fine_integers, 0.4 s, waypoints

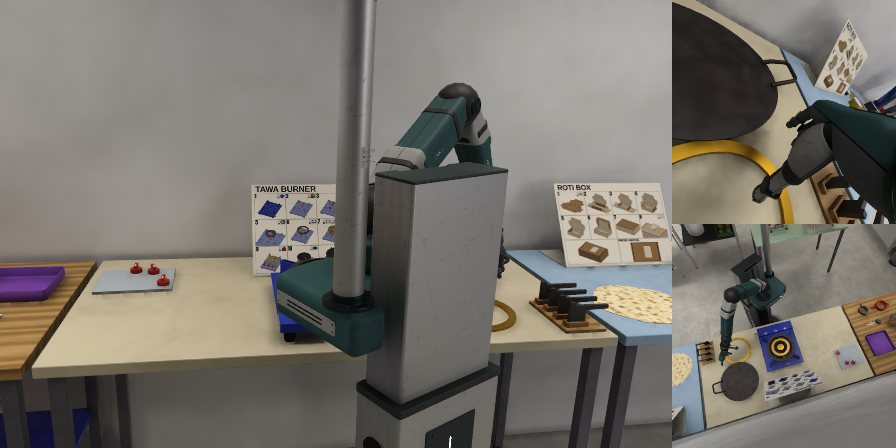R 207 -573 887, 0 0 -100, 23 -97 0, 71, tips 15 -12 123, 15 105 124, 6 44 78. Base. Camera -761 751 1464, 76 -59 -26, -61 -79 3
20661,-57320,88686,31183,3562,-22,7113,1473,-1161,12292,1517,10528,12376,615,4375,7807,0,0,0

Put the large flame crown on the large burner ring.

20667,-57320,88684,31185,3549,-41,6482,1477,-558,12436,1506,9487,12371,615,4375,7407,-1,0,-2
